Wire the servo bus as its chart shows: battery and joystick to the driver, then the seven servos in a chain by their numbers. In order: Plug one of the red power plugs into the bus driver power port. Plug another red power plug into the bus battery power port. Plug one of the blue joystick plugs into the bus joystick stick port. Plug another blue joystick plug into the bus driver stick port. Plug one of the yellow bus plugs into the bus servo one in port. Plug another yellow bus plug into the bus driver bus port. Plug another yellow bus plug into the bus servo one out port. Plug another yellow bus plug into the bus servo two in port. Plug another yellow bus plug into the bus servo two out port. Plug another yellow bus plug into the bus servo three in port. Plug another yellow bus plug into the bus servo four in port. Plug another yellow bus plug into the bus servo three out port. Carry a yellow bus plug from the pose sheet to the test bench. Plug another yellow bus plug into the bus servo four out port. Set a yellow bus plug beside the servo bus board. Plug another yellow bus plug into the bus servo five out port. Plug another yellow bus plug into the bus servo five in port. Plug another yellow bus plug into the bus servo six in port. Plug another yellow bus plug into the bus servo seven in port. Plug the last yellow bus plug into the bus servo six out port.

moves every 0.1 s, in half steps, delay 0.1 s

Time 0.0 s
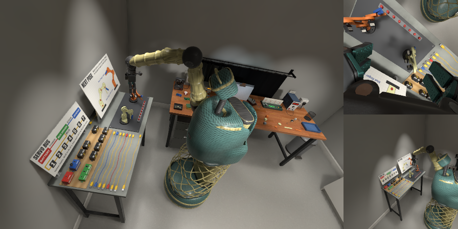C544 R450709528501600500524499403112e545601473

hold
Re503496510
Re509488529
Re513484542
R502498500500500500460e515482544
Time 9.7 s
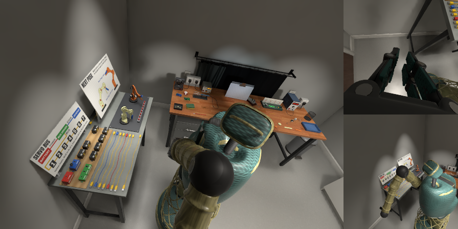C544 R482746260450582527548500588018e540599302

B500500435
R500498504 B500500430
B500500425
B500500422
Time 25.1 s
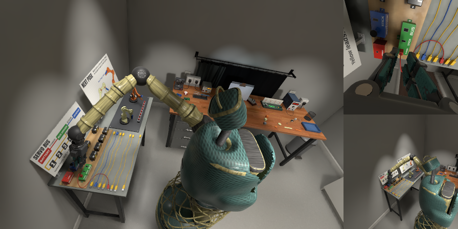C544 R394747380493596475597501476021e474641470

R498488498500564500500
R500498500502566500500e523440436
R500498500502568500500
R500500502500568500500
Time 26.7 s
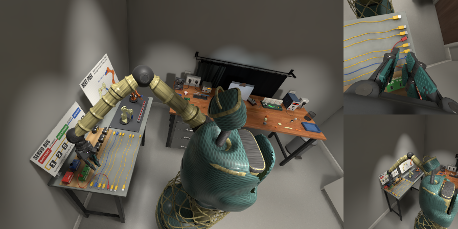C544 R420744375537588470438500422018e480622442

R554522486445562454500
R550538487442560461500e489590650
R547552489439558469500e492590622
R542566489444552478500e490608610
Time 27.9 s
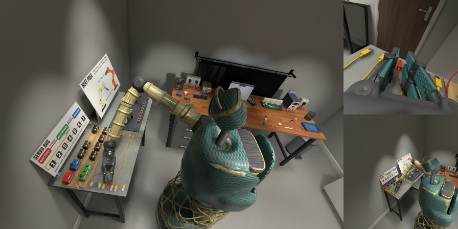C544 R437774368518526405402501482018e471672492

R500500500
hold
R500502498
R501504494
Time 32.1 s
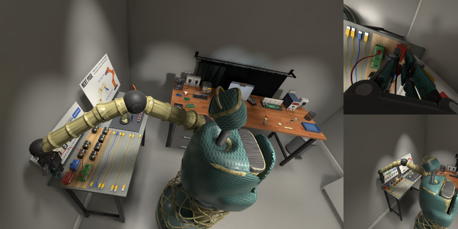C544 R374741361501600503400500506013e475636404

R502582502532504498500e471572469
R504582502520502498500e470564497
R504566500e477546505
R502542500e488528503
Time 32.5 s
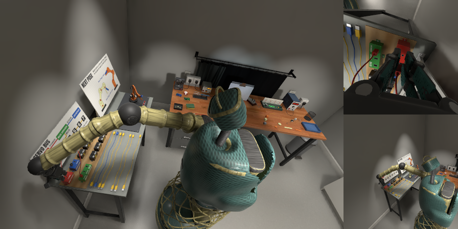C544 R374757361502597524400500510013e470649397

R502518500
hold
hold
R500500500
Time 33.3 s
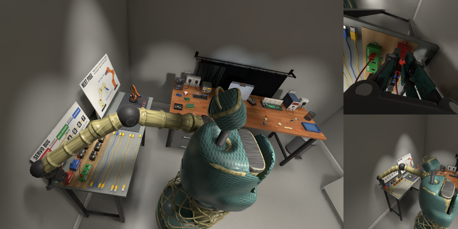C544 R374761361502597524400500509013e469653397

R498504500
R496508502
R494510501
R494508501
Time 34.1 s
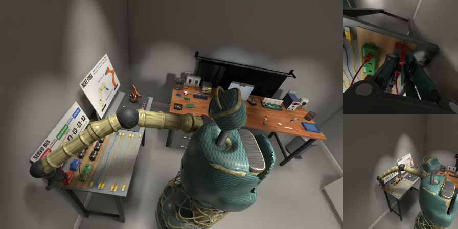C544 R372764362502597524400500509013e467656397

R498510500
R500510500
R502510500
R500510500
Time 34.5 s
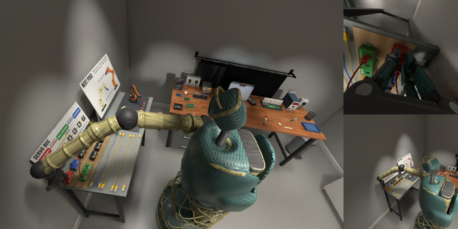C544 R371766362502597524400500510013e467658397

R500514498
R500516498
R500518498
R500520498
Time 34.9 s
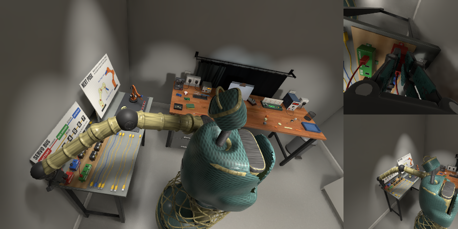C544 R371767362502597525400500510013e466659396

R500524498
R500528498
R500524498
R500530498
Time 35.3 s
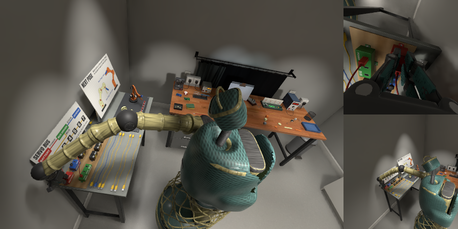C544 R371769362502597525400500510013e466660395

R500534498
R498504500498500500500
hold
hold
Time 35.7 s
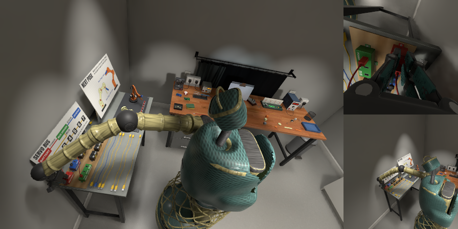C544 R371769362502597526400500510013e466661395

hold
hold
hold
R500500500500500500500
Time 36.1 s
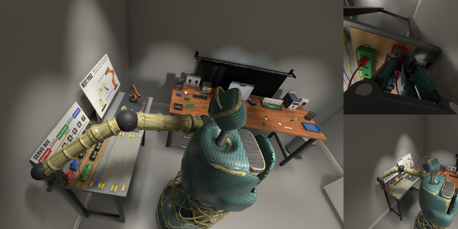C544 R371769362502597525400500510013e466660395

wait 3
R500502500500500500510
R498502500500500500508
hold
R500498500
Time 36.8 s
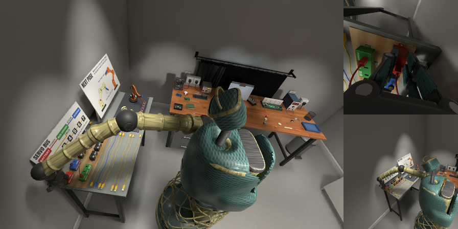C544 R371769362502597525400500510023e466660395

R502494500
R502478496498500500500
R503454494498498500500
R503416494498494500500
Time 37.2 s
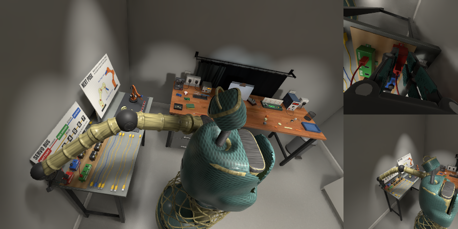C544 R371767362503597525400500510021e467659395

R506390501500488500500
R516404520500474500500e527420531
R528440539500456500500
R534474560500442498500
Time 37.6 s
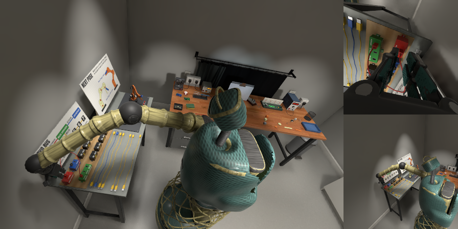C544 R373748363499597524400500499021e472645398

R539490569500436498500
R541498569500434500500e524432587
R541498569500432500500
R540498571500432498500
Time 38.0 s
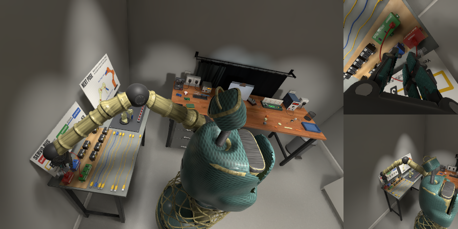C544 R381745376488597522411500454021e478628414

R540498571500434498497
R543500569500434498500e524468613
R543500567500432498500e522478623
R540500571498432496500e522490631
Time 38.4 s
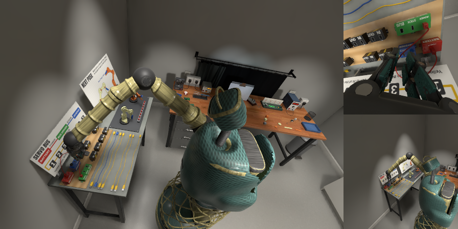C544 R390745391480597514445500417018e483618435

R543500569497434492500e518508641
R541500565496438479500
R539500563498440466500
R539502565503438452500
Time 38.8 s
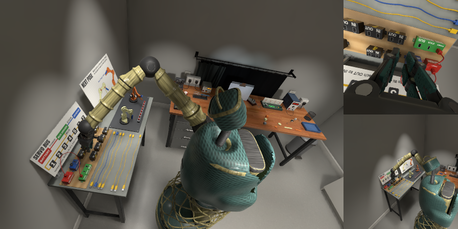C544 R399744406482598502491501400018e487620464

R543502567509436439500
R547500568520434434500e459564509
R547500568527432435500e455548471
R547500570537432438500e458530441
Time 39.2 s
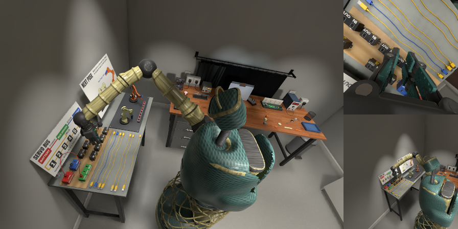C544 R408744421520598510539501408018e482633478

R544498571545434443500e462516423
R544506573552434449500e467508416
R542520573559432456500e472504410
R540542571562432465500e471512404
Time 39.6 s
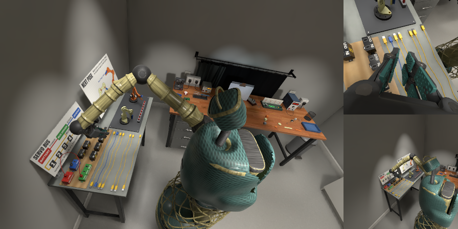C544 R417745437541575552579500438018e475637466

R537558569565434473500e469520400
R532570560556446482500e469524380
R523576545543460491500e469536384
R513574528527476497500
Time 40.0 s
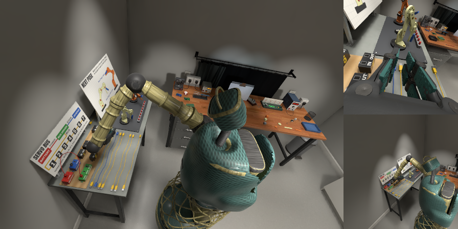C544 R425757452519536591598499480018e469641446

R506574517510488499500
R501560512
R501538506e486532498
R502518500
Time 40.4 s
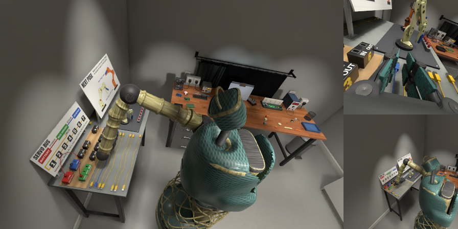C544 R427772457509525596600499491018e464651436

hold
R500502500
hold
hold
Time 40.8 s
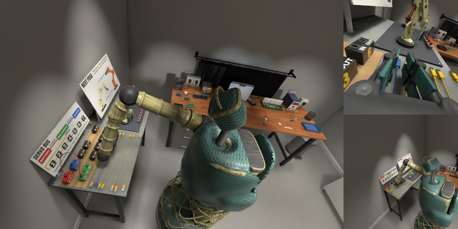C544 R427775457509525596600499491018e463653436

R502500500
R502504504
R501508510
R500510514500502502500
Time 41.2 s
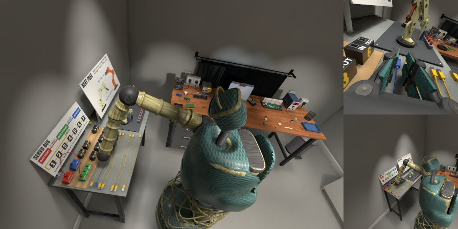C544 R427775458509525596600499491018e463653436

R502510518
R502506518
R502502516
R502500514
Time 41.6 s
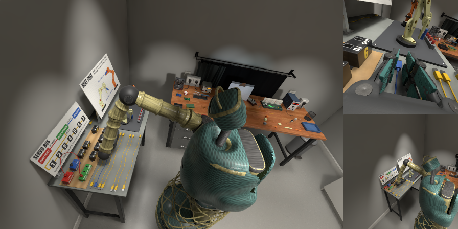C544 R427777462509525596600500490018e462654438

R503502510e500502514
R501502506
R500502504
R500500502500500500482
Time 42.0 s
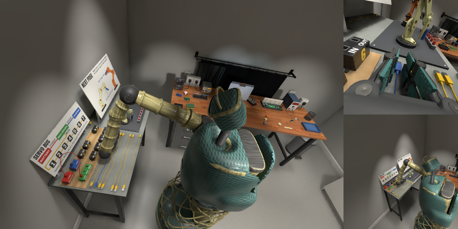C544 R427778464509525596600500490018e462655440

hold
hold
hold
hold
hold
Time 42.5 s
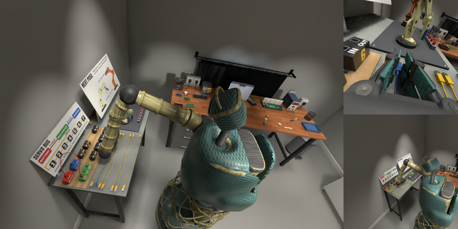C544 R427778464509525596600500490013e462655440

R500484498
R500464498
R499432492496500502500e527440511
R498408480490500501500e540416523
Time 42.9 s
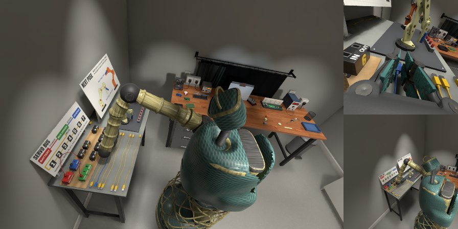C544 R427773464509526596600500491013e463651440

R497392453476500501500e556396537
R495390423461502504500e569392552
R489396400449502506500e571406564
R486410388441502505500e564428572
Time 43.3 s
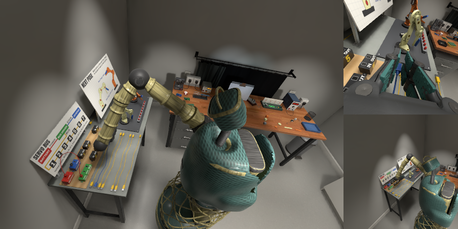C544 R426750451508546588600501491013e475631447

R477440381437500505500e542462571
R461468377437500505500e519496565
R433492376437500505500e492530551
R405502377437500505500e473554541
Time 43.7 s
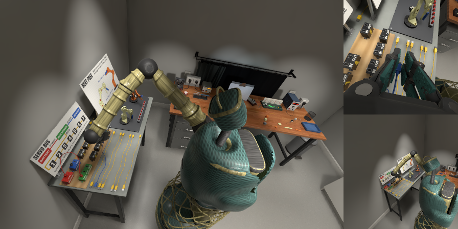C544 R420738426505580560600500491013e484622461

R388506389435500507500e463568540
R381508408435500507500e461580546
R380518438435500509500e463594560
R385532469437502509500e466606569
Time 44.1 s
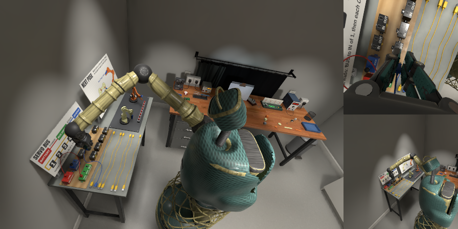C544 R397739403502598518600499491013e477635468

R395554486441502507500e469614565
R410572492449500506500e470616551
R440580493467500506500e476598534
R468576496481502504500e484570518
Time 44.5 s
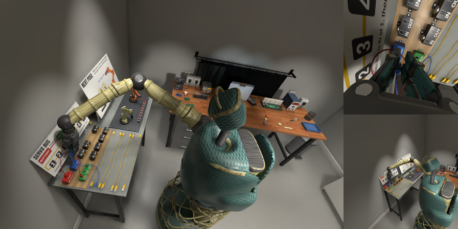C544 R376750400499598480600499491013e470658479

R490556497492502503500
R498536500
R500518500
R500510500
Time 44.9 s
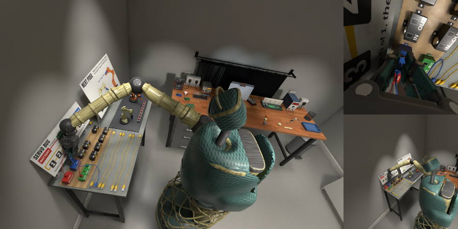C544 R374760400497597474600500491013e467668482

hold
hold
hold
R502504500
R504508500
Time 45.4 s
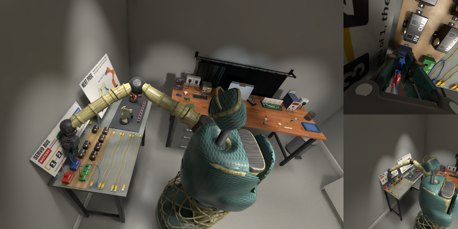C544 R374761400497597475600500490013e467668481

R506510503
R506510503
R506510501
R504510500
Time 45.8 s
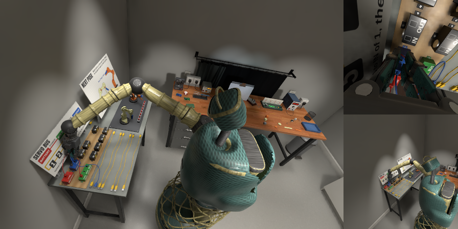C544 R375763400497597475600500490013e467669482

R504508500
R502506498
R500506498
R500506498
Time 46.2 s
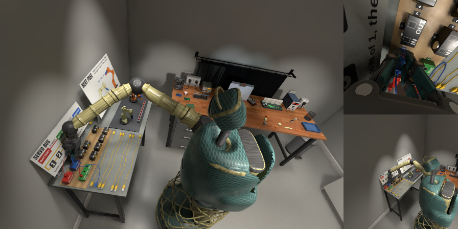C544 R375765400498597475600500490013e467669482

R500506498
R500508498
R500508498
R500500500
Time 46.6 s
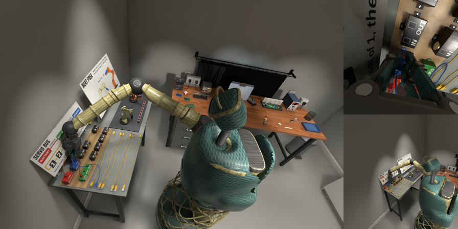C544 R375766400497597474600500490013e467670482

R500500498
hold
hold
hold
hold
